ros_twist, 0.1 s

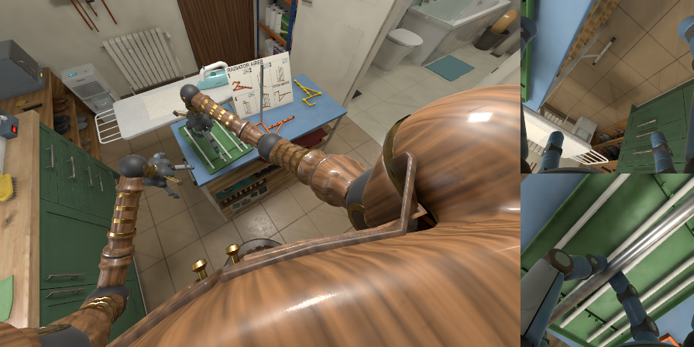R 833 -11 91, 14 5 -99, 24 -97 -2, 7, tips 0 -13 177, 145 0 158, 0 14 177, -145 0 158. L 640 211 100, 38 -7 -92, -92 2 -38, 195, tips 0 110 179, 110 0 179, 0 -110 179, -110 0 179. Base. Camera 97 -26 853, 43 -20 -88, -42 -91 0

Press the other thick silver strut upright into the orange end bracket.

right_twist: {linear: {x: -0.020, y: -0.133, z: 0.137}, angular: {x: 0.19, y: -0.54, z: 0.07}}
right_gripper: {position: 0.000}
right_thumb: {thumb_x: 0.000, thumb_y: 0.000, thumb_z: 0.000}
right_index: {index_x: 0.000, index_y: 0.000, index_z: 0.000}
right_middle: {middle_x: 0.000, middle_y: 0.000, middle_z: 0.000}
right_ring: {ring_x: 0.000, ring_y: 0.000, ring_z: 0.000}
left_twist: {linear: {x: 0.000, y: 0.000, z: 0.000}, angular: {x: 0.00, y: 0.00, z: 0.00}}
left_gripper: {position: 0.195}
left_thumb: {thumb_x: 0.000, thumb_y: 0.000, thumb_z: 0.000}
left_index: {index_x: 0.000, index_y: 0.000, index_z: 0.000}
left_middle: {middle_x: 0.000, middle_y: 0.000, middle_z: 0.000}
left_ring: {ring_x: 0.000, ring_y: 0.000, ring_z: 0.000}
cmd_vel: {linear: {x: 0.000, y: 0.000}, angular: {z: 0.00}}
